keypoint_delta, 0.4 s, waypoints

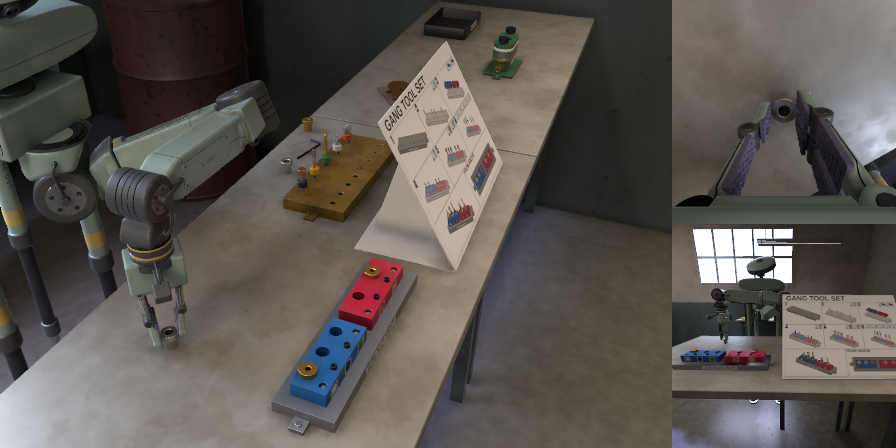R -275 725 780, 0 100 0, -93 0 -35, 26. Base. Camera 767, -1 56 83, 100 1 0

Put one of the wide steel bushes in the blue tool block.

R552464487475499494525499507 B500500500
